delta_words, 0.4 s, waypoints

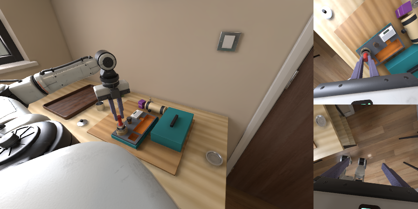R 310 278 -63, 0 100 0, 58 0 -81, 128. L -179 374 445, 1 100 0, 84 -1 54, 18. Base. Head 54 34. Camera 1280, 0 57 82, 100 0 0

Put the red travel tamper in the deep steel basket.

R right 0 L down 5 tipaway 0 close 8 B500500500 E499500
